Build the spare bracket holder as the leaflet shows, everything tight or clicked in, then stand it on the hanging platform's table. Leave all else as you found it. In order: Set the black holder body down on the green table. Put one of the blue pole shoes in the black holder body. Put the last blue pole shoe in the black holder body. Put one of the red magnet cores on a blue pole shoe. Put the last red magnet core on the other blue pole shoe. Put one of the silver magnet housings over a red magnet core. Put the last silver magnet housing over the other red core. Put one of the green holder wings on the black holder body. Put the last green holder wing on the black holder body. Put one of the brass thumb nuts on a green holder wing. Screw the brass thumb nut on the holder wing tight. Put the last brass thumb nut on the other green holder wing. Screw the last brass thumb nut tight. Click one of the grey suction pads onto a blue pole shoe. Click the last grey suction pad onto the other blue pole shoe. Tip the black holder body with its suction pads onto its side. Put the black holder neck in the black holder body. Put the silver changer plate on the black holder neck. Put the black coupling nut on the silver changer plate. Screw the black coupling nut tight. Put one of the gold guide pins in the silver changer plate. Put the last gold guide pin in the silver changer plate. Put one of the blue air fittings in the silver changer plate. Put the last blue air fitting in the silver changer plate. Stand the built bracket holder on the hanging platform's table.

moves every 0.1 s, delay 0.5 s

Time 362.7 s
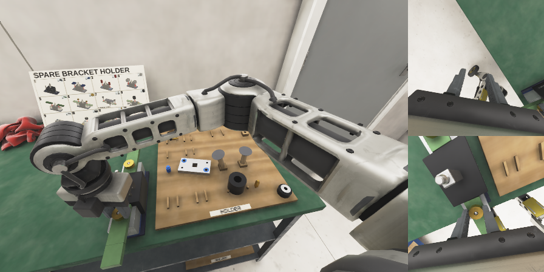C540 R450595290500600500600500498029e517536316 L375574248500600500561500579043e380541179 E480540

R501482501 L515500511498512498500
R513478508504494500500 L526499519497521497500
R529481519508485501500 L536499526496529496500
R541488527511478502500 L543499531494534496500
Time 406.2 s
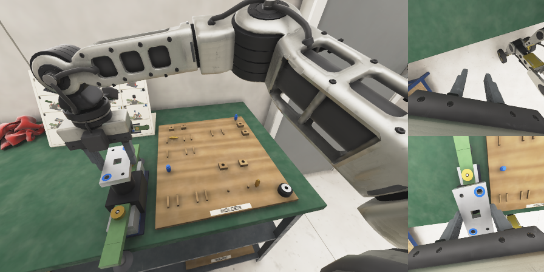C540 R447574309500600500597500523058e518511313 L376573249500600499595499469036e380540181 E480540

R500513499
R500510499
R500506500
hold
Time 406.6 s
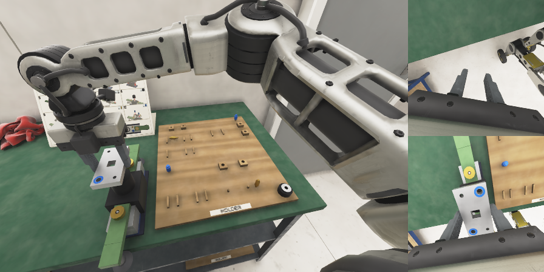C540 R446574308500600500598500521058e518511313 L376573249500600499595499469036e380540181 E480540

hold
hold
hold
R500501500
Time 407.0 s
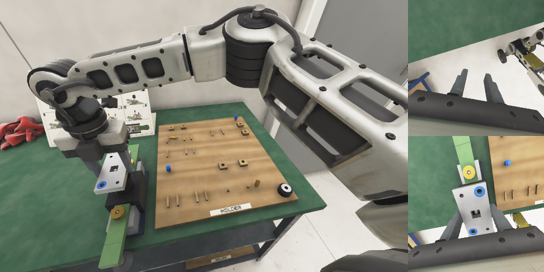C540 R446579308500600500598500521058e517514313 L376573249500600499595499469036e380540181 E480540

R501502500
R501503500
R500503501
R500503500
R500503500
R500504500
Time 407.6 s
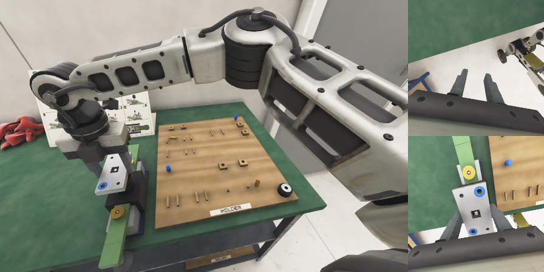C540 R446580308500600500598500521058e517514313 L376573249500600499595499469036e380540181 E480540

R500504500
R500504500
R500503500
hold
